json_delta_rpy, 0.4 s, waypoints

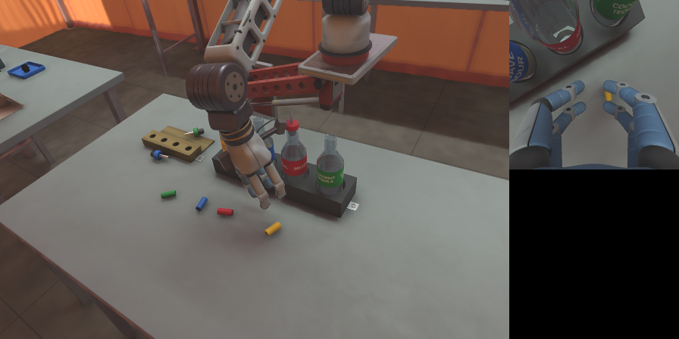R 479 -684 75, 18 11 -98, 91 -40 12, 26, tips 19 -21 147, 18 21 147, -18 21 146, -18 -21 146. Base. Camera 826 -1050 582, -53 53 -66, 77 62 -13

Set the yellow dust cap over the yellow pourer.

{"arm": {"position": {"x": 33.4, "y": -6.5, "z": -24.0}, "rotation": {"roll": -5.9, "pitch": 9.8, "yaw": 7.5}, "thumb": {"thumb_x": 0.0, "thumb_y": 0.2, "thumb_z": -0.7}, "index": {"index_x": 0.0, "index_y": 0.1, "index_z": 0.0}, "middle": {"middle_x": 0.0, "middle_y": 0.1, "middle_z": -0.1}, "ring": {"ring_x": 0.0, "ring_y": -0.3, "ring_z": 0.0}}, "base": {"forward": 0.0, "left": 0.1, "turn_left": 0.0}}
